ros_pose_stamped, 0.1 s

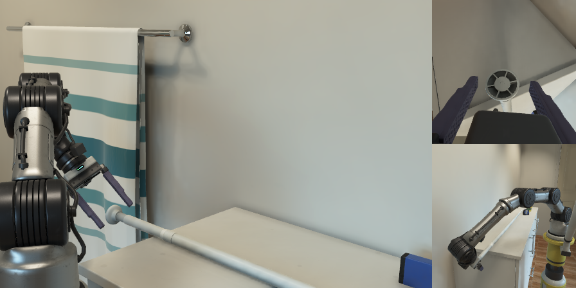R 380 342 17, 25 -66 -71, 89 -13 44, 72. Camera -327 -626 447, 72 66 -22, 68 -73 1
pose: {position: {x: 0.3796, y: 0.3422, z: 0.0172}, orientation: {x: 0.745, y: 0.546, z: -0.101, w: 0.370}}
gripper: {position: 0.0725}

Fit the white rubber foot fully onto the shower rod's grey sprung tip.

pose: {position: {x: 0.3789, y: 0.3418, z: 0.0233}, orientation: {x: 0.838, y: 0.437, z: -0.053, w: 0.324}}
